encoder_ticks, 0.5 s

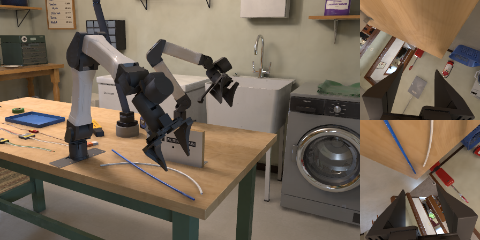R joints -7 14 100 29 79 20, 507 -306 902, 61 12 -78, 27 90 35, 75. L joints -45 -34 143 38 36 -28, 286 350 920, 80 -34 -49, 18 92 -34, 75. Camera 1026 -972 1239, -58 77 -26, 80 61 0
1970,2210,3182,2378,2946,2274,75,1531,1658,3675,2484,2458,1730,75

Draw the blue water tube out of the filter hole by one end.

1968,2177,3182,2406,2948,2285,75,1531,1658,3675,2484,2458,1730,75
